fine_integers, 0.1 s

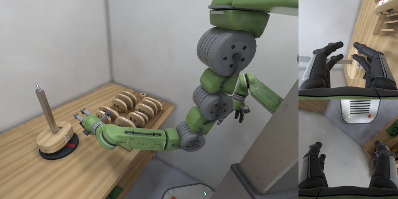R 260 -141 131, 0 0 -100, 0 100 0, 126, tips 18 -74 147, 18 74 147, -18 74 147, -18 -74 147. L 304 667 172, 77 59 -24, -1 -36 -93, 24, tips 18 20 146, 18 -20 147, -18 -20 146, -18 20 146. Base. Camera -273 480 637, 82 -20 -53, -19 -98 8
26025,-14136,13099,-9,-31414,21,12610,1842,-7384,14667,1842,7366,14673,-1842,7366,14673,-1842,-7366,14673,30390,66698,17160,-18012,5940,-8429,2398,1837,2002,14642,1842,-1995,14658,-1842,-2034,14625,-1842,2042,14631,0,0,0

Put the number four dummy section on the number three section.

26023,-14129,13108,-9,-31414,-4,12610,1842,-7381,14668,1842,7362,14674,-1842,7362,14674,-1842,-7362,14674,35170,63539,18259,-19761,5599,-9243,2426,1837,1977,14649,1842,-1920,14648,-1842,-2055,14620,-1842,2008,14627,3,7,1
